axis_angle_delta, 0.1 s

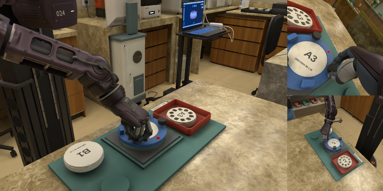R 497 -245 66, -1 0 -100, 99 17 -1, 16, tips 13 25 104, 18 55 105, 8 52 104, -8 33 51, -18 33 46. Base. Camera 699 -678 427, -34 82 -45, 92 39 0

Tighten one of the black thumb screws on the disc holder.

position: 0.0 0.1 0.1; rotation: -0.01 -0.02 -1.00 27.0; gripper: 0.1; thumb: 0.2 2.0 -0.7; index: 0.1 -1.1 -0.3; middle: -0.3 -0.8 -0.2; ring: 0.0 0.0 -0.2; little: 0.0 0.0 -0.2
base: 0.0 0.0 0.0
